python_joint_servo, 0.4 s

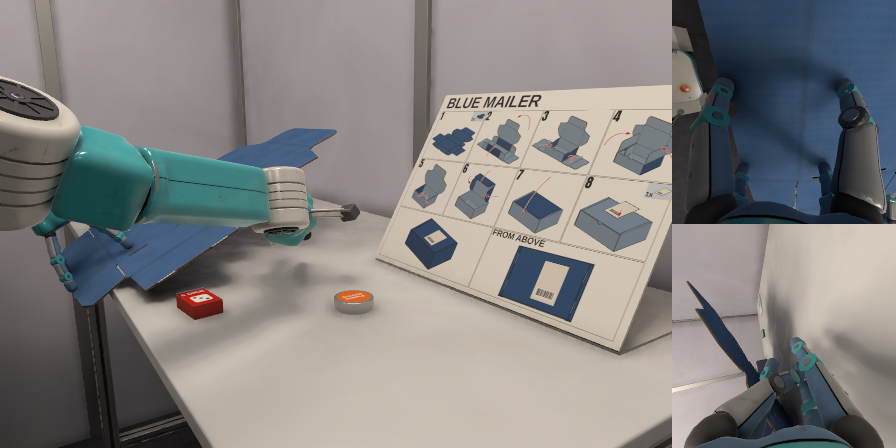R joints 41 43 -47 66 -45 36 -40, 607 -199 71, 48 81 -33, -73 15 -67, 0, tips 0 21 112, 18 0 131, 0 26 131, -18 0 131. L joints 55 14 -85 112 -158 101 149, 342 7 13, 54 0 -84, 60 70 38, 126, tips 0 73 123, 73 0 123, 0 -73 123, -73 0 123. Torso joints 520. Base. Camera 247 -930 244, 50 84 -21, 85 -52 -2
right.servo_j([0.711, 0.756, -0.814, 1.150, -0.788, 0.635, -0.699])
right.gripper.move(0.000)
right.move_thumb(0.000, 0.021, 0.112)
right.move_index(0.018, 0.000, 0.131)
right.move_middle(0.000, 0.026, 0.131)
right.move_ring(-0.018, 0.000, 0.131)
left.servo_j([0.966, 0.250, -1.490, 1.958, -2.760, 1.757, 2.605])
left.gripper.move(0.126)
left.move_thumb(0.000, 0.073, 0.123)
left.move_index(0.073, 0.000, 0.123)
left.move_middle(0.000, -0.073, 0.123)
left.move_ring(-0.073, 0.000, 0.123)
torso.move(0.520)
base.move(0.000, 0.000, 0.000)

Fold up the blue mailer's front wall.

right.servo_j([0.711, 0.754, -0.814, 1.148, -0.788, 0.636, -0.700])
right.move_thumb(0.000, 0.025, 0.108)
right.move_index(0.017, 0.000, 0.131)
right.move_middle(0.000, 0.022, 0.131)
right.move_ring(-0.017, 0.000, 0.131)
left.servo_j([1.010, 0.231, -1.608, 1.974, -2.860, 1.779, 2.721])
left.move_index(0.071, 0.000, 0.123)
left.move_middle(0.000, -0.072, 0.124)
